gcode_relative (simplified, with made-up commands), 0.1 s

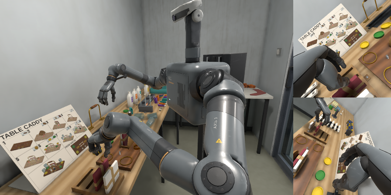R 439 -347 275, 0 0 -100, 71 71 0, 50, tips 17 14 124, 27 80 125, 6 81 125, -16 80 121. L 492 16 152, 6 -13 -99, -73 67 -13, 24, tips 17 -26 124, 25 -67 125, 6 -67 125, -13 -40 66. Base. Camera 419 607 545, -23 -94 -27, -97 25 -6

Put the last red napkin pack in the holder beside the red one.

T1 G91 G1 X0.0 Y0.0 Z0.0 A0.0 B0.0 C0.0 S50.2
T2 G91 G1 X4.4 Y8.2 Z-2.9 A0.6 B-1.4 C1.1 S24.5
